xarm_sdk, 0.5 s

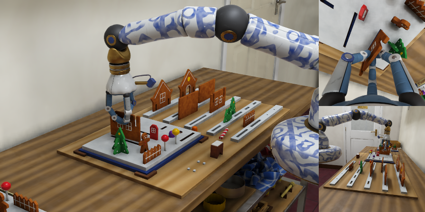R 666 33 884, -6 -2 -100, 39 92 -4, 4, tips 0 -11 146, 7 6 144, -7 6 144. Camera 314 1274 1397, 18 -92 -34, -98 -20 1
arm.set_servo_cartesian([665.7, 33.1, 883.6, -177.7, -2.8, 156.6])
arm.set_gripper_position(23)
arm.move_thumb(0.0, -10.9, 145.5)
arm.move_index(7.0, 6.3, 144.3)
arm.move_middle(-7.1, 6.2, 143.7)

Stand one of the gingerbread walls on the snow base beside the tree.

arm.set_servo_cartesian([668.7, 33.2, 872.8, -177.2, -2.9, 156.6])
arm.set_gripper_position(4)
arm.move_thumb(0.0, 5.0, 136.5)
arm.move_index(-8.8, -4.9, 132.4)
arm.move_middle(7.7, -4.8, 132.9)
